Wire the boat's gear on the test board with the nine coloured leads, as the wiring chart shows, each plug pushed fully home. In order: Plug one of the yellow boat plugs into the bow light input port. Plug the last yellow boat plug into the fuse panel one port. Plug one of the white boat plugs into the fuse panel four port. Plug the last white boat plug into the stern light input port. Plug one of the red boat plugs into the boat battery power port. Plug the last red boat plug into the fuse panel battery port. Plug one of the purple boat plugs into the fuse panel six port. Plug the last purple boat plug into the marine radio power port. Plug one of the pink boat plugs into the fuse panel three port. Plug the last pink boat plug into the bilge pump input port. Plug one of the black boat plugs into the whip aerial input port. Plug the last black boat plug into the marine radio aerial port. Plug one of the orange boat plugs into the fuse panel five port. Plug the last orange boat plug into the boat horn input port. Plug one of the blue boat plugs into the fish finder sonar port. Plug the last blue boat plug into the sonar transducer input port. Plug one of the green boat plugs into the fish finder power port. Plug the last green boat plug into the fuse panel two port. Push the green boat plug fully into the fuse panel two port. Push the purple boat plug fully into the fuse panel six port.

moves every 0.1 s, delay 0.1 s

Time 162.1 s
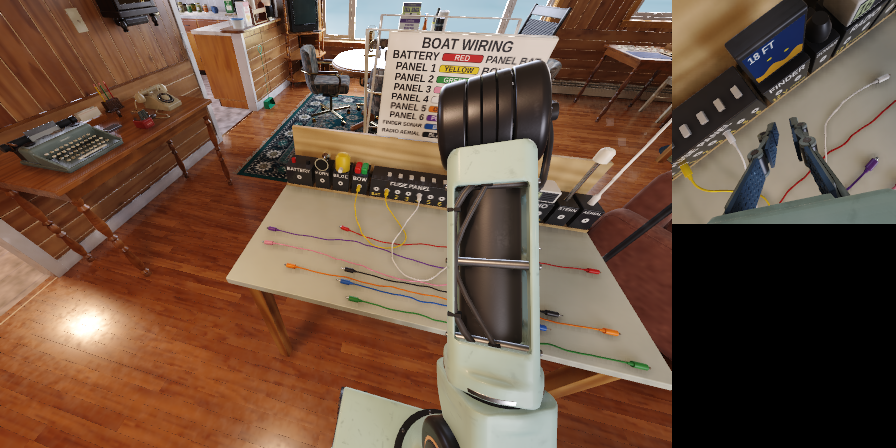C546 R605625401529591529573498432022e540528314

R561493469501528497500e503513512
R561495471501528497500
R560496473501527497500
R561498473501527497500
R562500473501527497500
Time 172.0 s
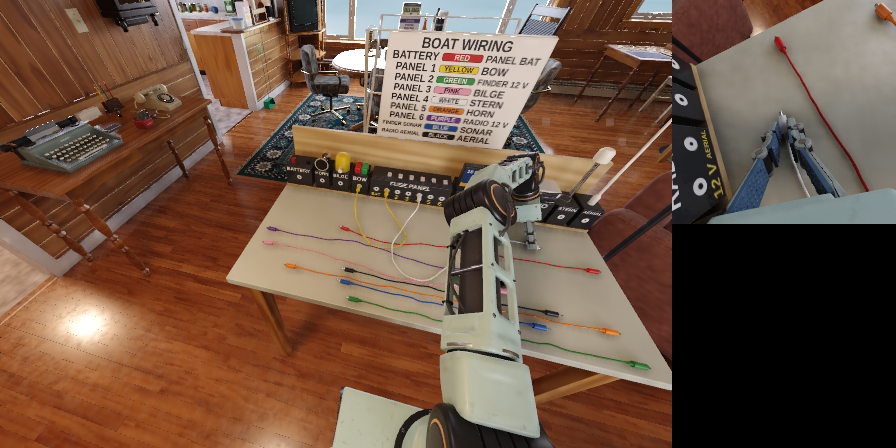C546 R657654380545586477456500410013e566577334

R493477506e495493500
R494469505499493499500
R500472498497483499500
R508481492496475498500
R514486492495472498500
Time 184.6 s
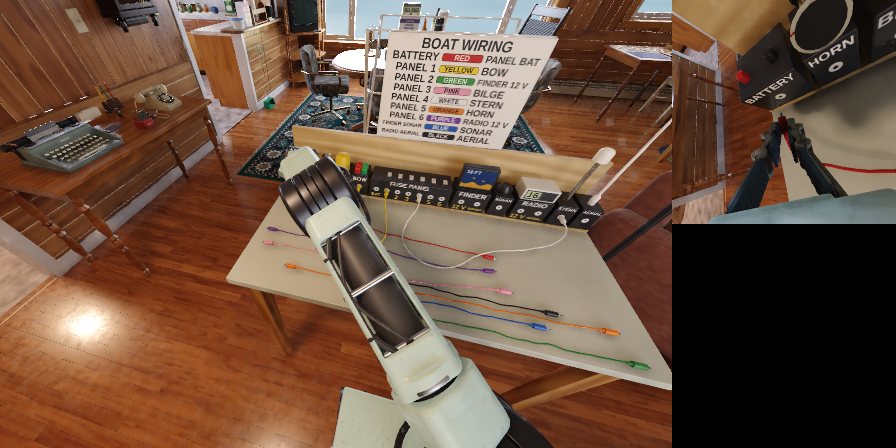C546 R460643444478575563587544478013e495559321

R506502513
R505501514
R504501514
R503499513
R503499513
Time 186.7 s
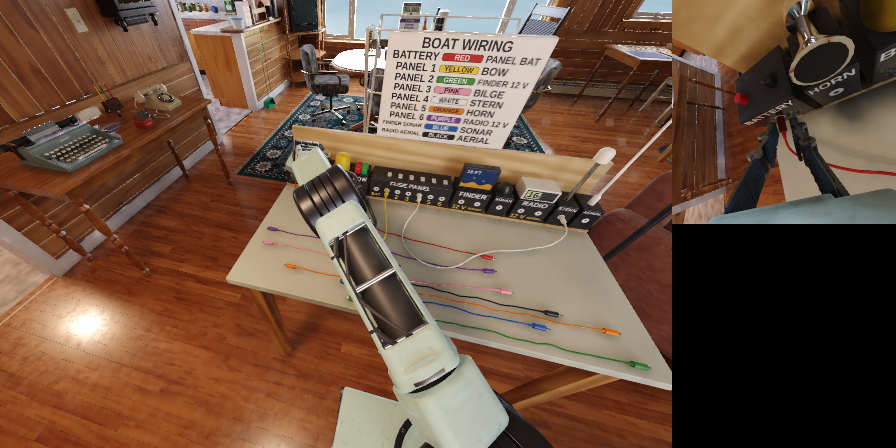C546 R465639447480575563586544476022e498555320

R551487465494515499500
R558490464493517499500
R559493465493517499500
R560495467493518499500
R561497467492520499500
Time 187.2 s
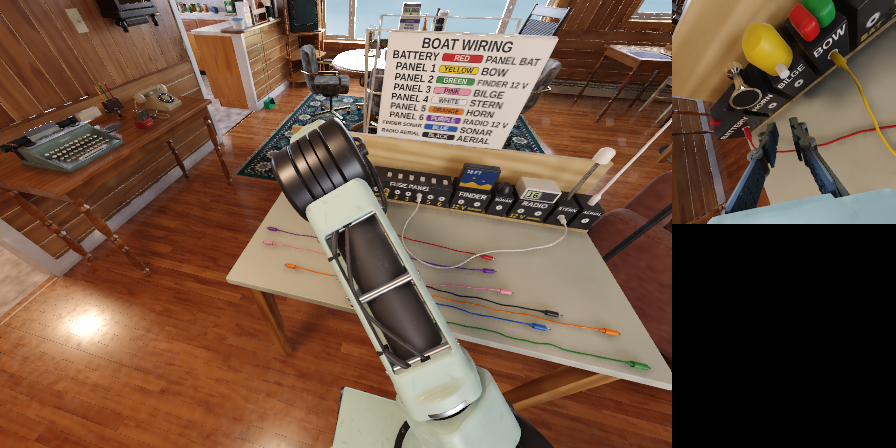C546 R493632429497581559576540449022e497537307

R561497467492520499500
R561498468492520499500
R561499468492521499500
R561500469492521499500e495502498
R563501469492522499500
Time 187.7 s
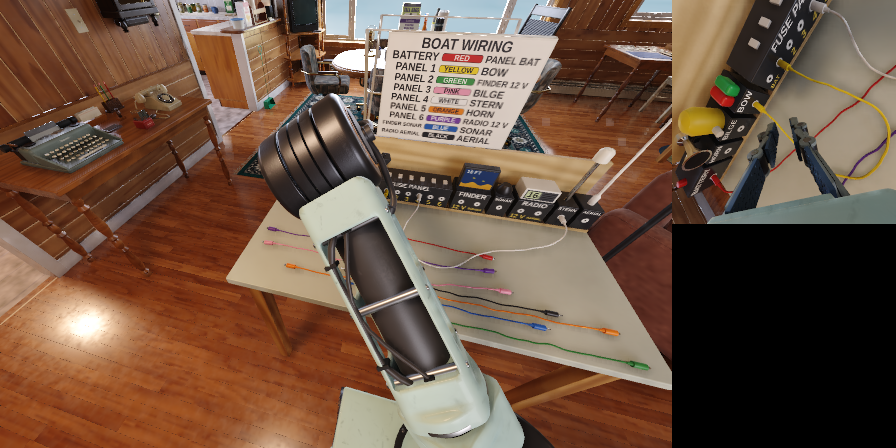C546 R526631411516588545552531420022e497532302

R563502469492522499500
R563502469492521499500
R561502470492520499500
R561504470492520499500
R562505470492520499500
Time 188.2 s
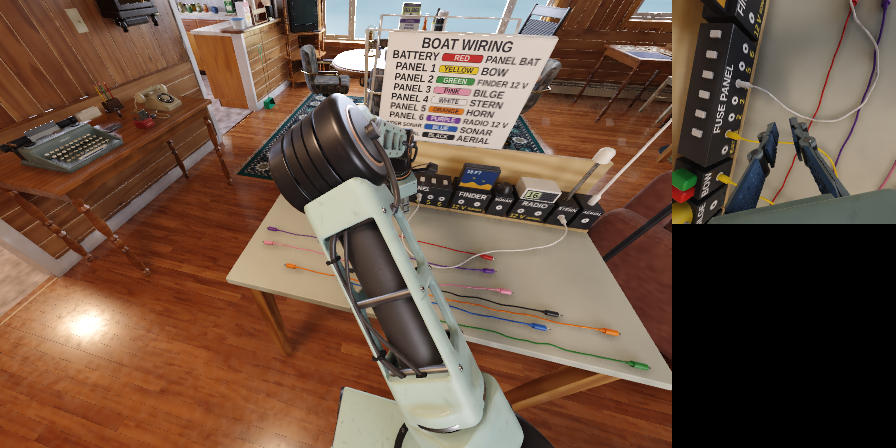C546 R559632395531592523517519403022e501534308

R560505471493519499500e515515522
R562506471493519499500
R560508472494518499500
R559510472494517499500
R557513473494515499500
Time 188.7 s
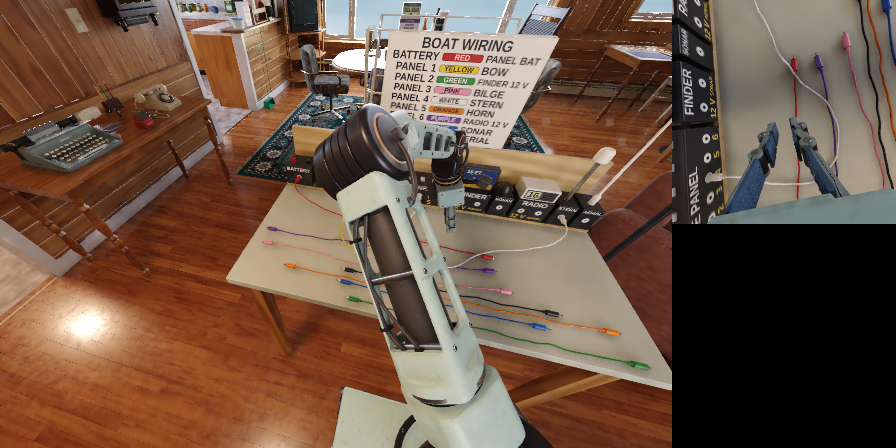C546 R592635379536593500482506402022e513542320

R548516477495513499500
R535518484497510500500
R519514491499506500500
R508507496
R501501500500500499500
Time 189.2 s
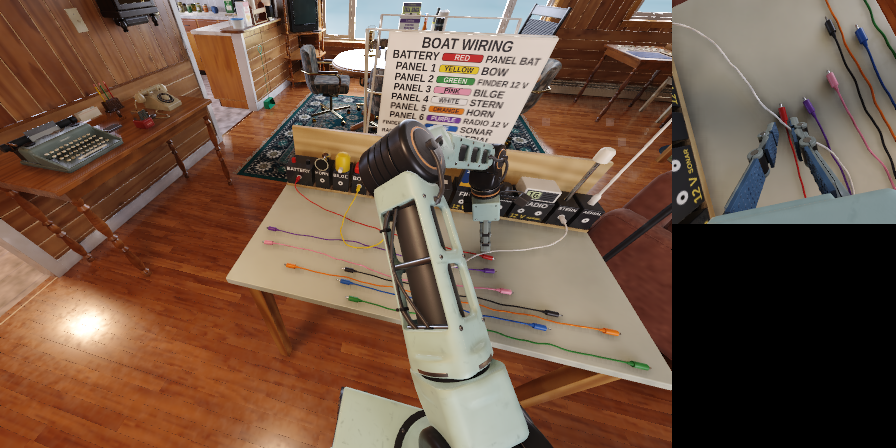C546 R611643370534593487464500407022e523548327

hold
hold
R511502496e505503503
R522505492
R528509489
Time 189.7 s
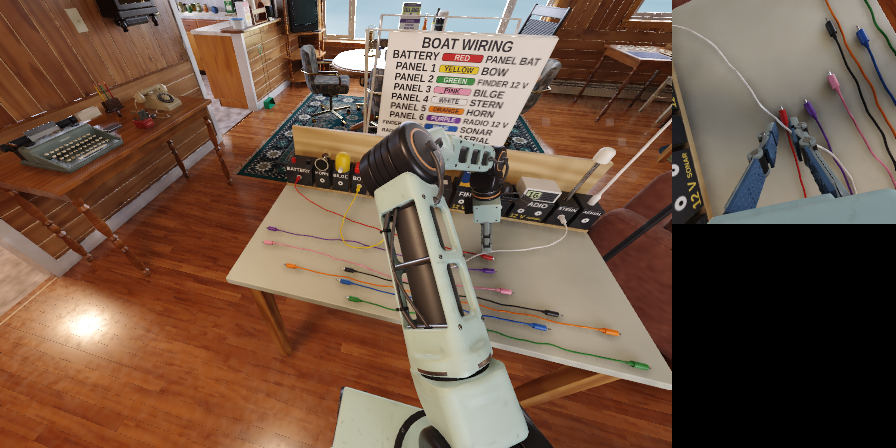C546 R615644369535593487464500407022e526550328

R526512490
R521514493
R515515495
R507514498
R501512499
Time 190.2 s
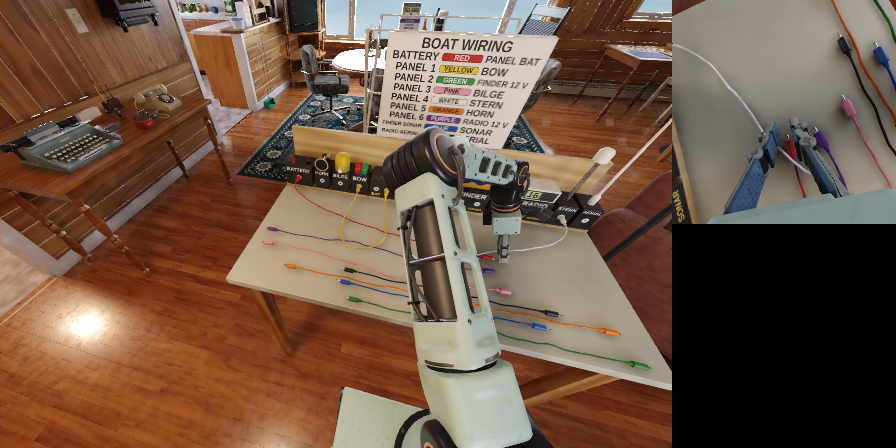C546 R626651365535593487464500407022e534553331

R495508502
R490503504
R487501505
R487500504
R488500504
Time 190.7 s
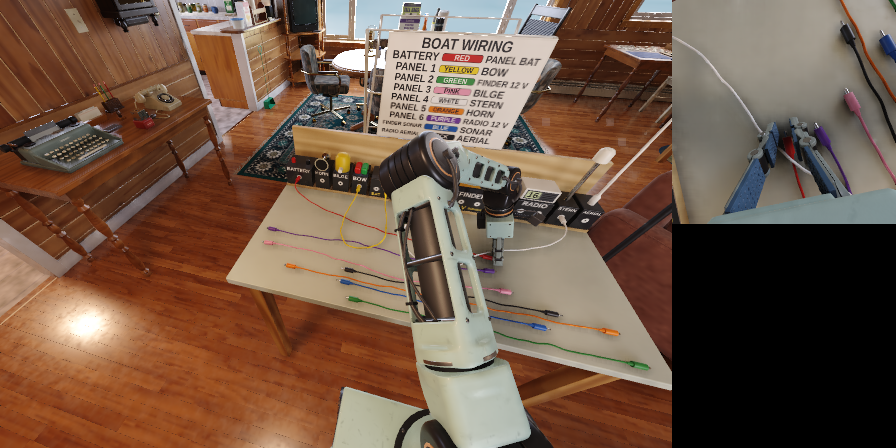C546 R622654366535593487464500407022e530554331

R488500505
R488500505
R489500504
R494500502
hold
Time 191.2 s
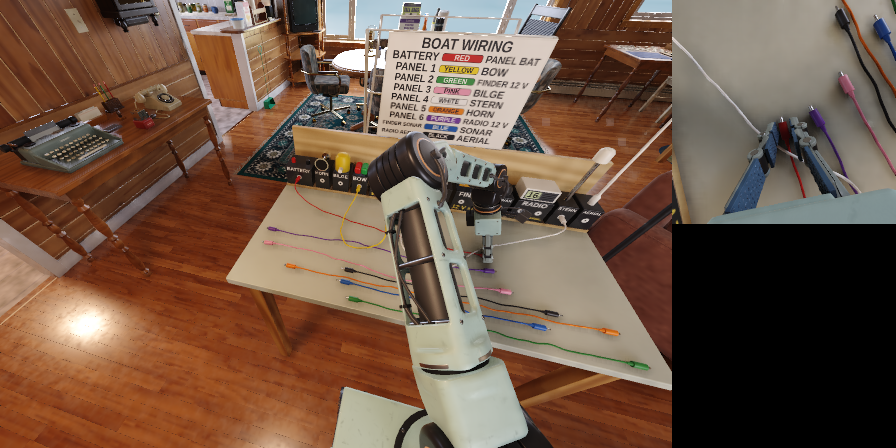C546 R616654369535593487464500407022e527554330

hold
hold
R498500502
R496499503500501500500
R496499503
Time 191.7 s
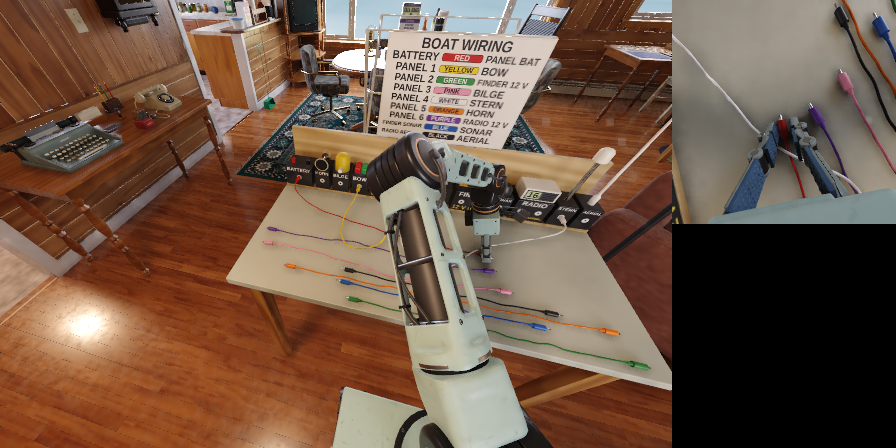C546 R615654369535593487464500407022e526554330

hold
hold
hold
hold
R500500500500500500486
hold
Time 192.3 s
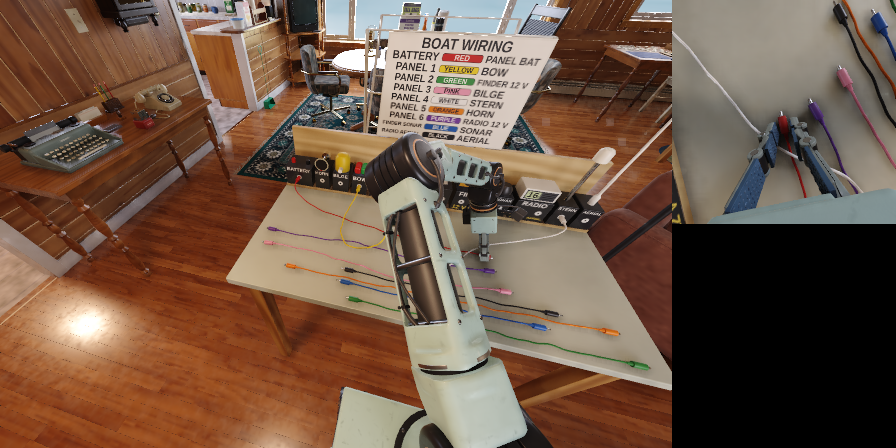C546 R615654370535593486464500407022e526554330

hold
hold
hold
R500500500500500500495
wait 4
R499486505500496500500e497495497
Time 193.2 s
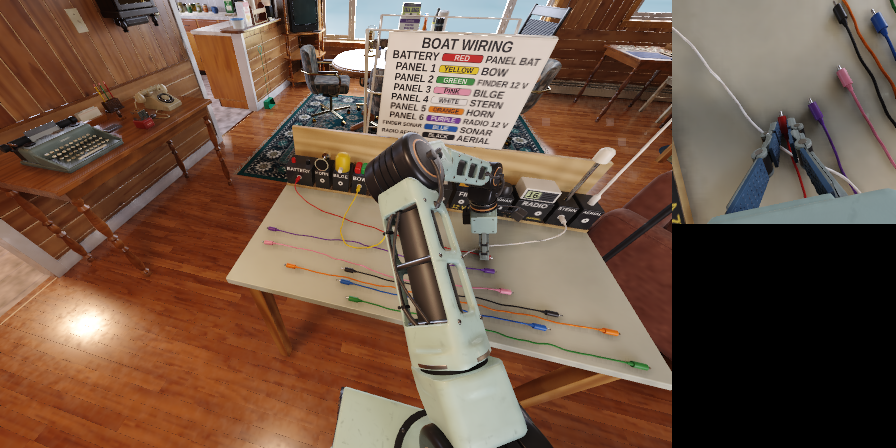C546 R615654370535593486463500407013e526554330

R496471512500491500500
R483463521500484500500
R470463527500478500500
R459469529499475500500
R455477528499475500500
